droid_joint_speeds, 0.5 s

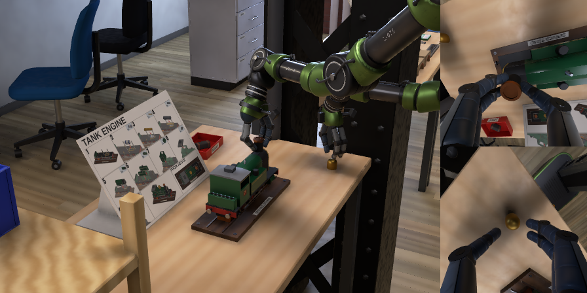R joints 8 -2 90 -18 -60 -145, 473 -299 909, -11 8 -99, -78 62 14, 42, tips 0 -30 146, 12 29 147, -12 29 147. L joints -30 39 46 -31 -93 -77, 615 -50 1007, -5 -13 -99, 30 94 -14, 17, tips 0 18 144, 12 -16 146, -12 -16 146. Torso joints 830. Base. Camera -82 1416 1756, 44 -79 -42, -88 -48 -2

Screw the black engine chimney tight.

[0.00, 0.00, 0.00, 0.00, 0.00, 0.00, 0.67, 0.000, 0.000, 0.000, 0.000, 0.000, 0.000, 0.000, 0.000, 0.000, 0.06, -0.24, 0.41, 0.52, 0.83, -2.05, 0.98, 0.000, 0.000, 0.000, 0.000, 0.000, 0.000, 0.000, 0.000, 0.000, 0.000, 0.000, 0.000, 0.000]
